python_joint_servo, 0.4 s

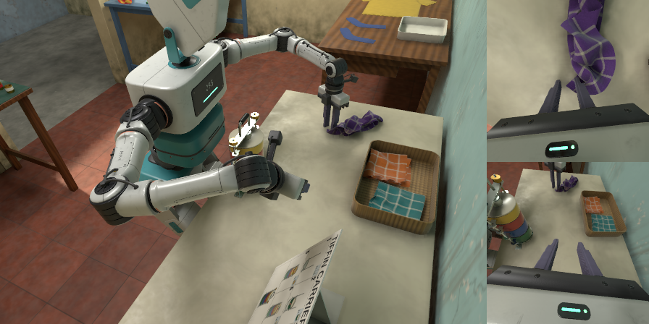R joints 100 65 -85 88 -50 77 -54, 506 -237 228, 14 69 -71, 98 -20 0, 49. L joints 83 57 -87 93 86 -86 88, 494 329 17, 2 0 -100, 79 -61 2, 34. Torso joints 287. Base. Camera 661 -837 855, -33 67 -66, 92 39 -6
right.servo_j([1.745, 1.137, -1.486, 1.542, -0.874, 1.344, -0.944])
right.gripper.move(0.049)
left.servo_j([1.457, 0.992, -1.525, 1.620, 1.498, -1.507, 1.539])
left.gripper.move(0.034)
torso.move(0.287)
base.move(0.000, 0.000, 0.000)

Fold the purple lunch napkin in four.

right.servo_j([1.744, 1.136, -1.486, 1.541, -0.874, 1.344, -0.945])
left.servo_j([1.447, 0.981, -1.527, 1.617, 1.491, -1.498, 1.549])
left.gripper.move(0.031)
